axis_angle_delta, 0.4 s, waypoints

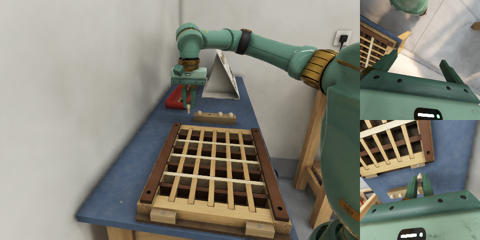R 492 -369 95, -1 0 -100, 94 -34 -1, 15. L 356 206 220, 0 0 -100, 0 100 0, 110. Base. Camera 644 323 361, -16 -89 -42, -98 17 0

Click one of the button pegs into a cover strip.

right position: 4.7 3.2 -0.8; rotation: 0.31 -0.95 -0.04 0.7; gripper: 0.0
left position: 0.0 0.0 0.0; rotation: -0.90 -0.33 0.27 0.1
base: 0.0 0.0 0.0
